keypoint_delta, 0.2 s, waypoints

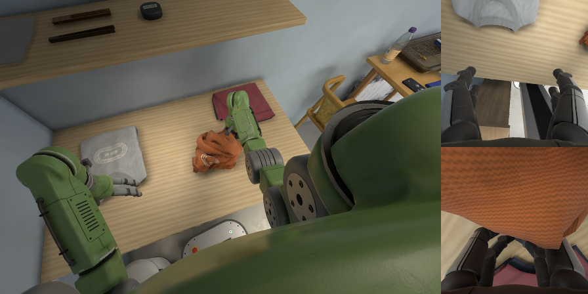R 70 815 508, 0 100 0, -87 0 49, 3, tips 18 -4 147, 18 15 147, -18 5 148, -18 -5 148. L -340 601 136, 0 100 0, 90 0 43, 126, tips 18 74 147, 18 -74 147, -18 -74 147, -18 74 147. Base. Head -25 62. Camera 831, 0 88 47, 100 0 0

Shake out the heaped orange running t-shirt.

R500490500496500502504500498t500536473i500451463m500453458r500547458 L500499501 B500500500
